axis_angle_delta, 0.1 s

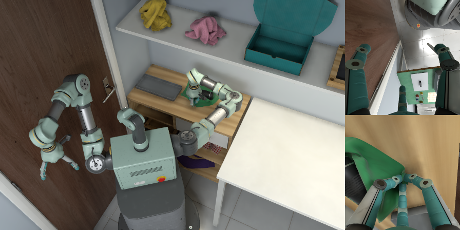R 486 -358 16, 1 0 -100, -1 100 0, 4, tips 0 -8 148, 9 6 147, -9 6 148. L 15 370 345, 3 6 -100, -37 -93 -7, 142, tips 0 82 147, 71 -41 147, -71 -41 147. Base. Camera -791 -39 1579, 61 -9 -79, -20 -98 -5

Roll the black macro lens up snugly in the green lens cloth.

right position: -0.1 0.0 -0.4; rotation: 0.10 0.92 0.38 0.3; gripper: 0.0; thumb: 0.0 0.3 -0.1; index: -0.3 -0.2 -0.2; middle: 0.3 -0.2 -0.2
left position: 0.1 0.0 0.0; rotation: -0.17 0.98 0.05 0.1
base: 0.0 0.0 0.0
